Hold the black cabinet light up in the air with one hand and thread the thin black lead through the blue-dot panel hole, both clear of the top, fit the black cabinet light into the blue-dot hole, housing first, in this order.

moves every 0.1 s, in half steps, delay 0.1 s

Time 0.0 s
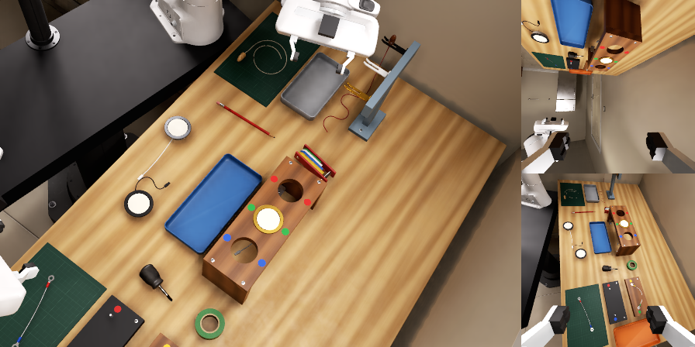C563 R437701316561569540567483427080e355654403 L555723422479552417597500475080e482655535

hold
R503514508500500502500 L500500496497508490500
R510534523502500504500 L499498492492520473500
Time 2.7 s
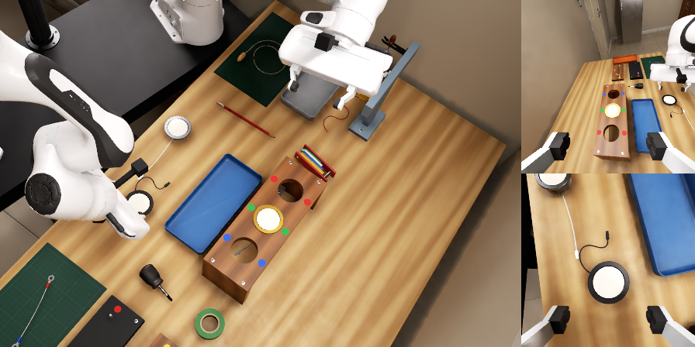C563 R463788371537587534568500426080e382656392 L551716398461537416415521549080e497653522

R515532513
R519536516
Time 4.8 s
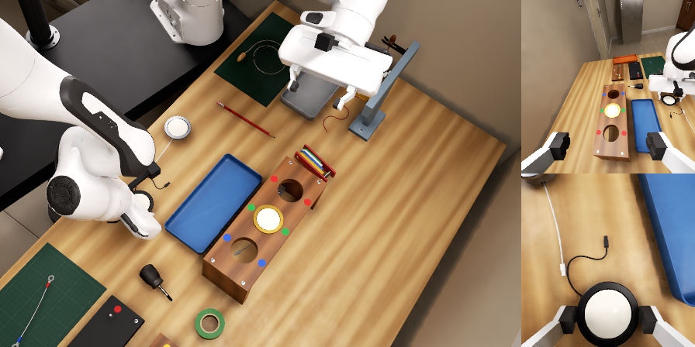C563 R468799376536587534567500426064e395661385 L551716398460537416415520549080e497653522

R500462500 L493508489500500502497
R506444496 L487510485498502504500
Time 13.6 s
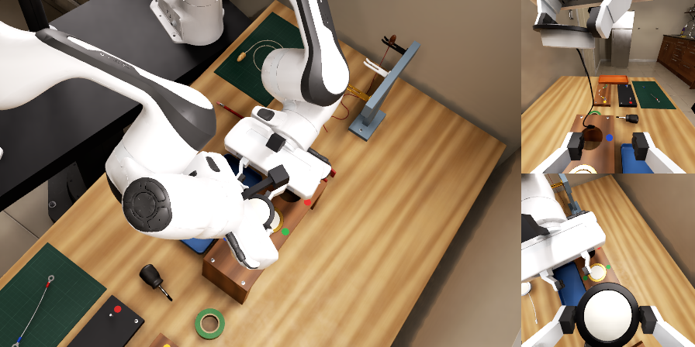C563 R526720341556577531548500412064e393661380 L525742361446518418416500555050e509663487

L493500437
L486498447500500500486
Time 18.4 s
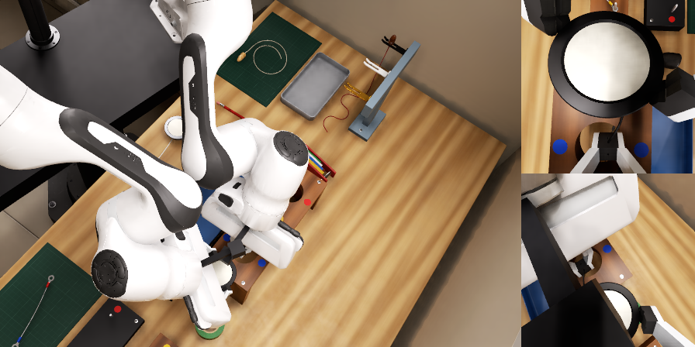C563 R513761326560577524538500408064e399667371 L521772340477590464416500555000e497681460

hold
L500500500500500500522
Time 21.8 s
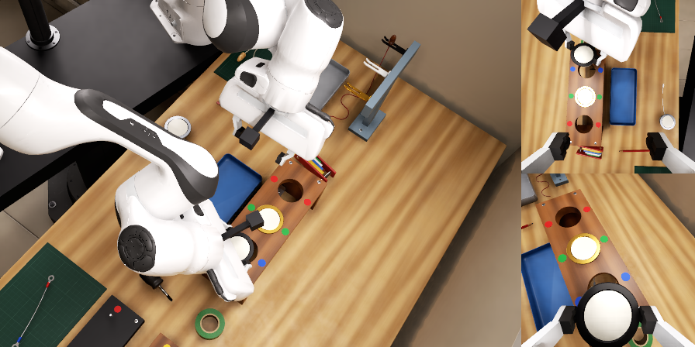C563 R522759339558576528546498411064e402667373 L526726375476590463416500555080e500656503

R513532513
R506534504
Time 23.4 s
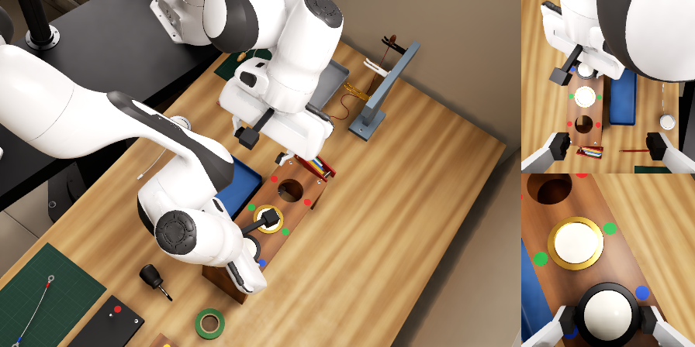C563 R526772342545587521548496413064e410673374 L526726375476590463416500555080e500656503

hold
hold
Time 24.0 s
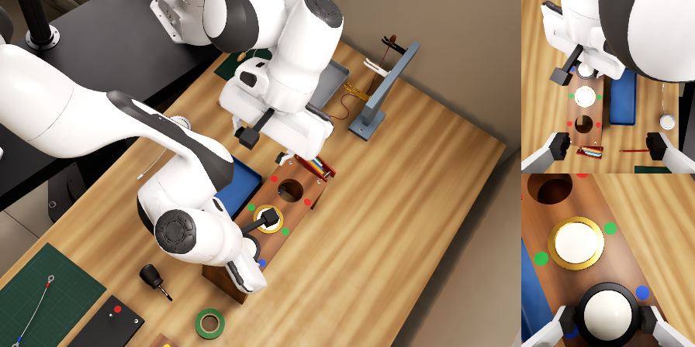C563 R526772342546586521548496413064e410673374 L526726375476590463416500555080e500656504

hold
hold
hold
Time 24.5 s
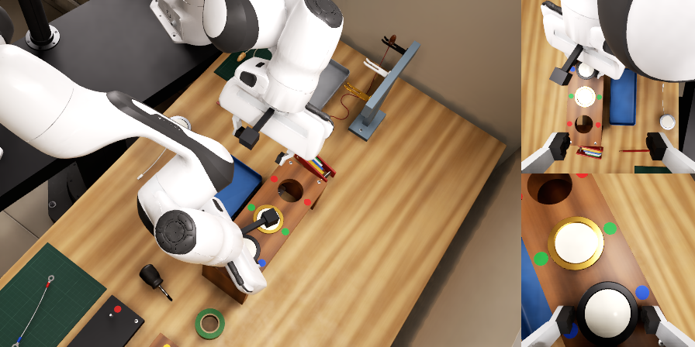C563 R526772342546586521548496413069e410673374 L526726375476590463416500555080e500656504

hold
hold
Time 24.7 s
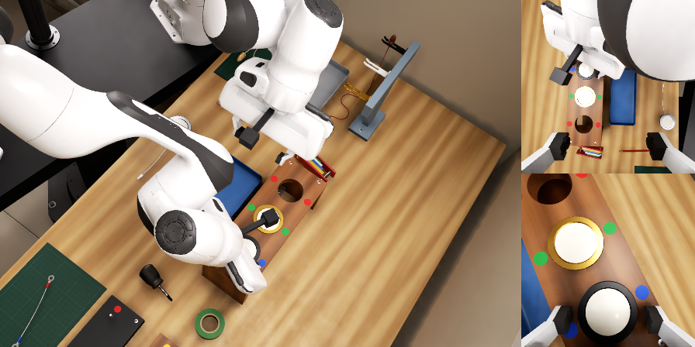C563 R526772342546586521548496413073e410673374 L526726375476590463416500555080e500656504

R502500502500500500500
R504490504504500502500
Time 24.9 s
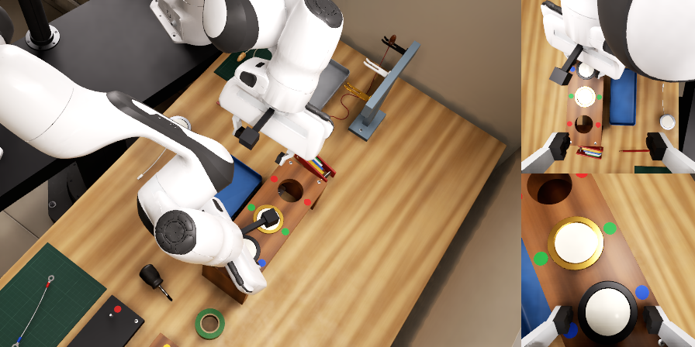C563 R526772342546586521548496413073e410673374 L526726375476590463416500555080e500656504

R506480504508500503500
hold
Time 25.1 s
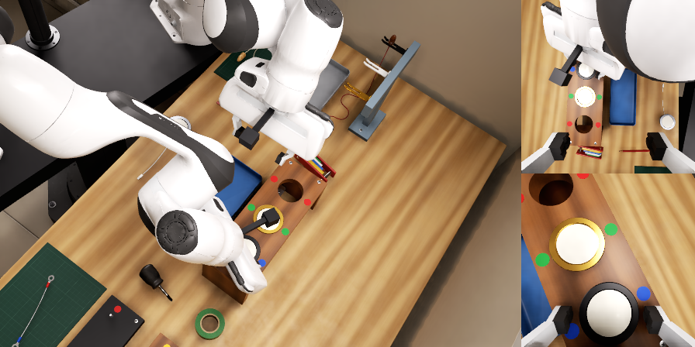C563 R526771342545587522548497413074e410673374 L526726375476590463416500555080e500656504

hold
R500500500
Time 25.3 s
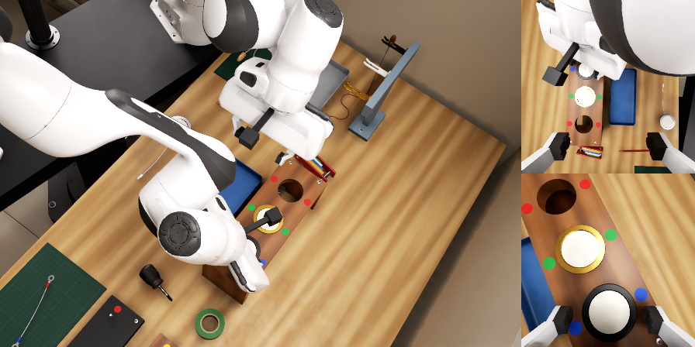C563 R526769343544586524548500412074e410672374 L526726375476590463416500555080e500656504

R500498500500500500472
hold
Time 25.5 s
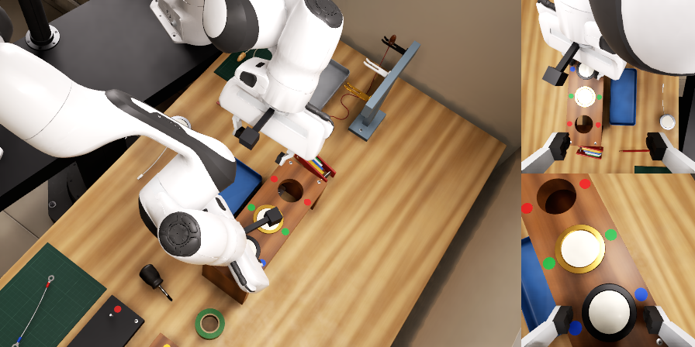C563 R526769343544586524548500412074e410672374 L526726375476590463416500555080e500656504

hold
hold
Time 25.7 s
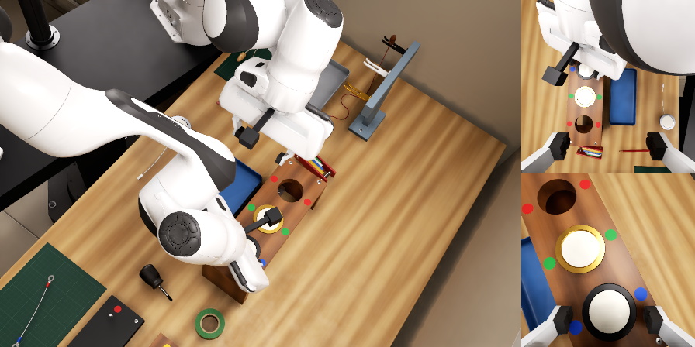C563 R526769343544586524548500412074e410672374 L526726375476590463416500555080e500656504

hold
hold
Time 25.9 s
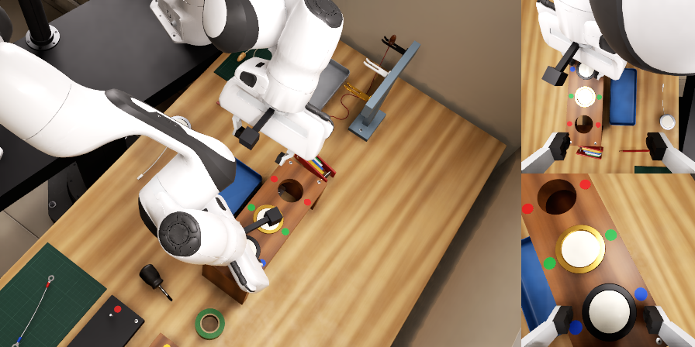C563 R526769343544586524548500412074e410672374 L526726375476590463416500555080e500656504

hold
hold
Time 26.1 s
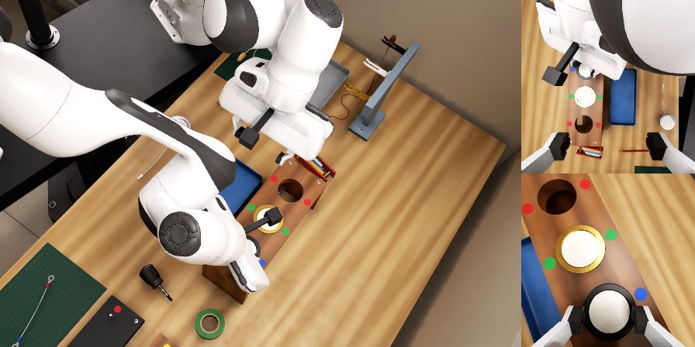C563 R526769343544586524548500412046e410672374 L526726375476590463416500555080e500656504

R500502498
R500510500
R500518500
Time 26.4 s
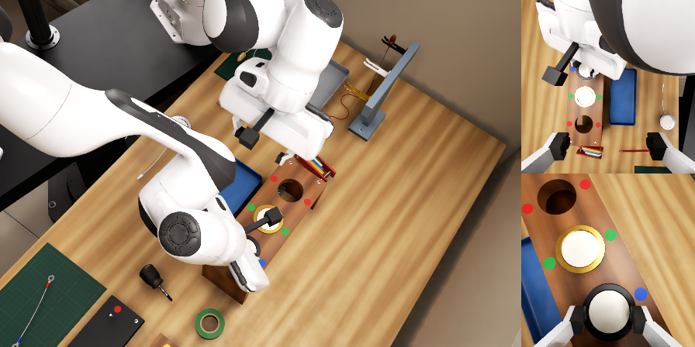C563 R526769342544586524548500412046e410672374 L526726375476590463416500555080e500656504

R500516500
R500510500
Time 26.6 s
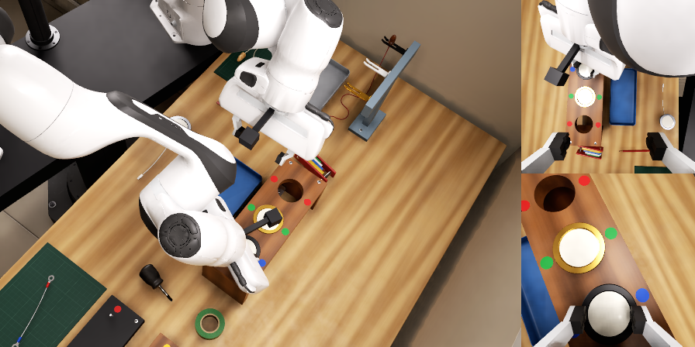C563 R526771343544586524548500413046e410673374 L526726375476590463416500555080e500656504

R500508500
hold
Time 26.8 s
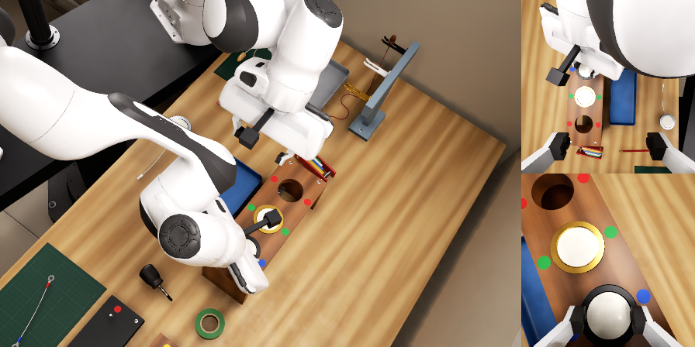C563 R526771343544586524548500412046e411673373 L526726375476590463416500555080e500656504

hold
R494478496
R485446491500500500514
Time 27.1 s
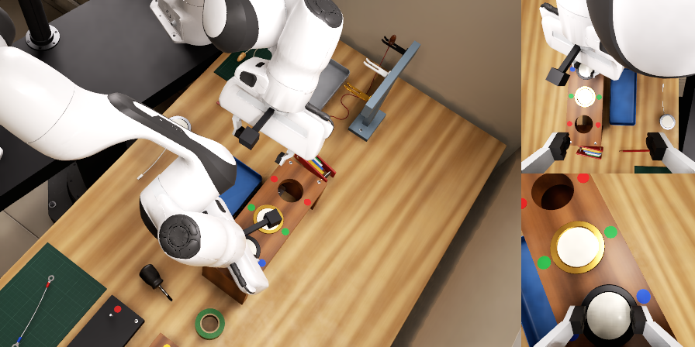C563 R526771343544586524548500412046e411673373 L526726375476590463416500555080e500656504

R471416484500500498500
R458410477502500496528
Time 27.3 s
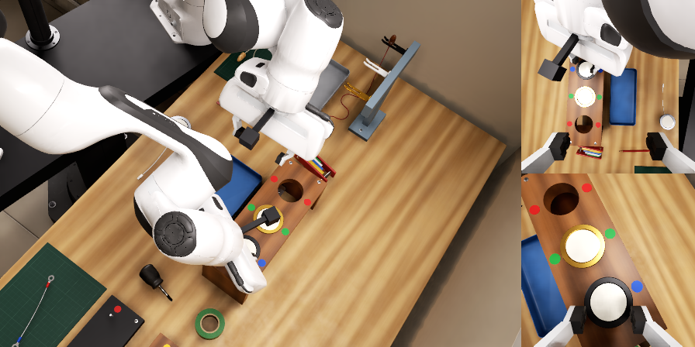C563 R524763341545586525548500412046e408671375 L526726375476590463416500555080e500656503

R450412470504500496500
R452416472504500496534
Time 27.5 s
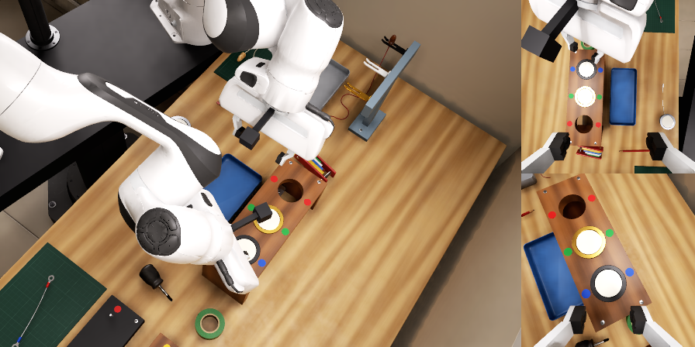C563 R520756339546585525548500412046e401666377 L527726375476590463416500555080e500656504

R462434479
R473454484500498498500
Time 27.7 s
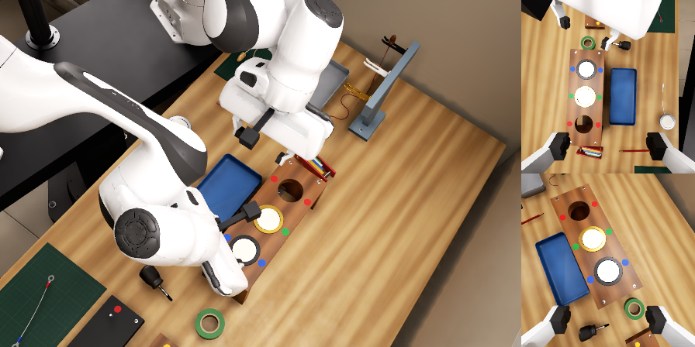C563 R514744335548584526548500412080e395662379 L526726375476590463416500555080e500656504

R487478493
hold
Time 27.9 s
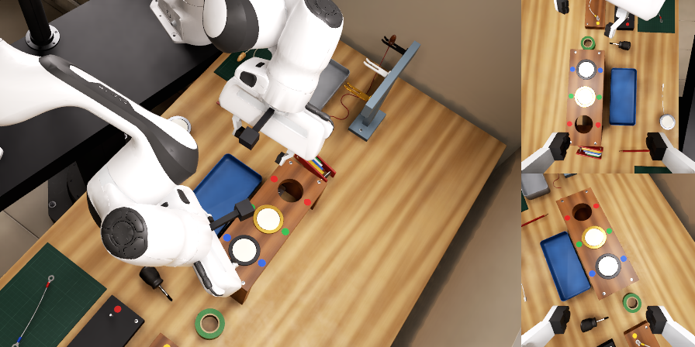C563 R511740334548584526549499413080e392661380 L526726375476590463416500555080e500656504

R500500500
hold
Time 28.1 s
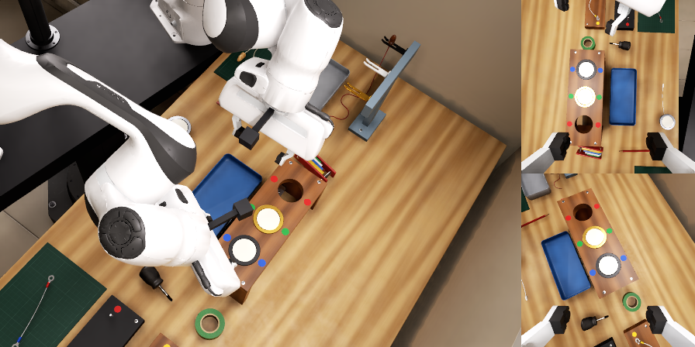C563 R511740334548584526549500413080e391660381 L526726375476590463416500555080e500656503

hold
hold
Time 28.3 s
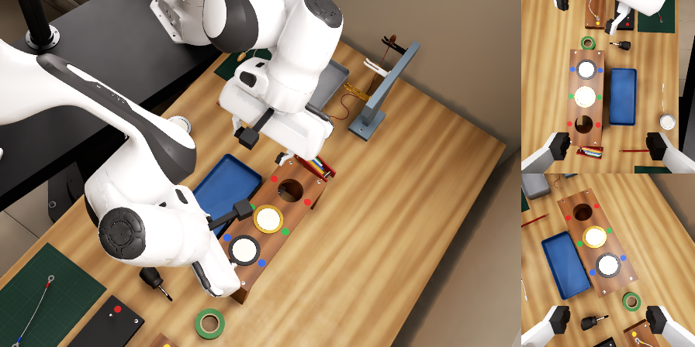C563 R511740334548584526549500413080e391660381 L526726375476590463416500555080e500656503

hold
hold
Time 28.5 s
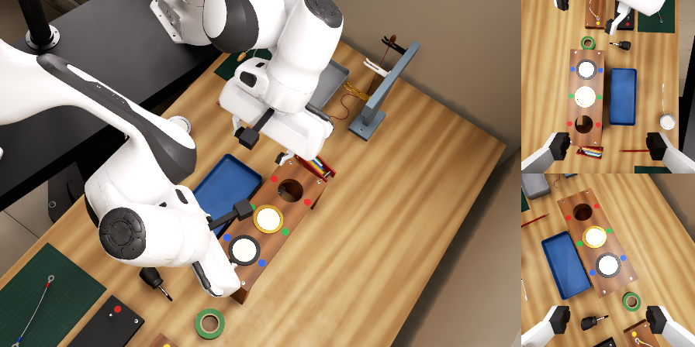C563 R511740334548584526549500413080e391660380 L526726375476590463416500555080e500656504

hold
hold
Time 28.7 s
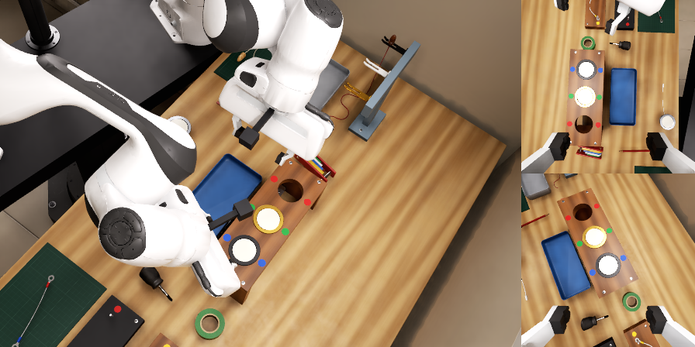C563 R511740334548584526549500413080e391660380 L526726375476590463416500555080e500656504

done
